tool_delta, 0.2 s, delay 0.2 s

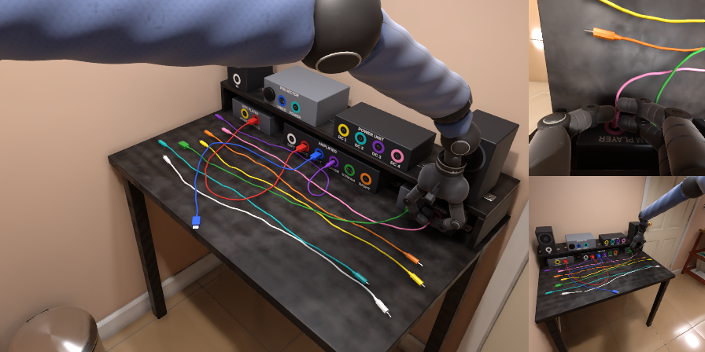R 413 739 809, 2 99 11, -72 -6 70, 1, tips 0 -13 160, 15 9 160, -15 12 162. Base. Camera 775, 1 60 80, 100 -1 0

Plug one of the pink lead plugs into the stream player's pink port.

R499500500500500500499t500525481i500481487m500477485
